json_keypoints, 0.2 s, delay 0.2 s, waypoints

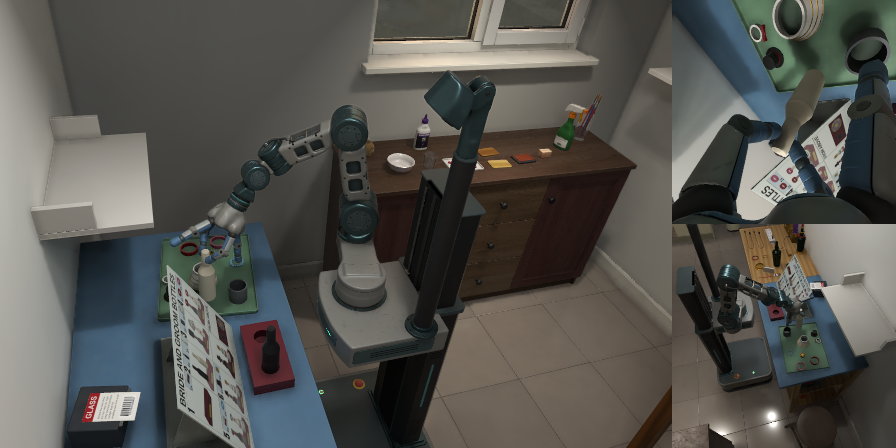R 463 -161 208, 57 23 -79, -37 93 0, 17, tips 0 -18 156, 118 0 143, 0 19 157, -118 0 143. Base. Camera 542 1027 1211, -28 -75 -60, -95 29 8
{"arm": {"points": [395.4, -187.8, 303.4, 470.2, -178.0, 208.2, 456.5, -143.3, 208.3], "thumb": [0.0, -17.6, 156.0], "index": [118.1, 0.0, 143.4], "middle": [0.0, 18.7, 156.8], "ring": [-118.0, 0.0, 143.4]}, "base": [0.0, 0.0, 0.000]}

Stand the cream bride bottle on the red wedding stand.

{"arm": {"points": [375.8, -162.1, 332.1, 444.8, -138.6, 236.1, 433.8, -117.8, 236.1], "thumb": [0.0, -8.2, 150.9], "index": [111.1, 0.0, 148.4], "middle": [0.0, 2.2, 147.7], "ring": [-111.0, 0.0, 148.4]}}
